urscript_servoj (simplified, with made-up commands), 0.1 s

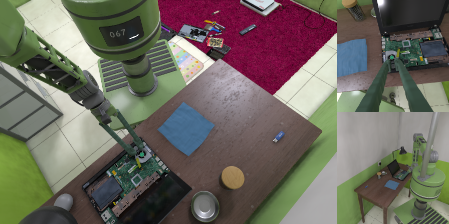R joints 28 73 121 -39 -40 -17, 531 -102 38, 46 21 -86, 42 -91 0, 13. Torso joints 186. Camera 807 23 803, -44 6 -89, 30 95 -9
servoj([0.4915, 1.2700, 2.1093, -0.6784, -0.6939, -0.3014])
rq_move(231)
set_torso([0.186])

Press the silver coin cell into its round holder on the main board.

rq_move(222)
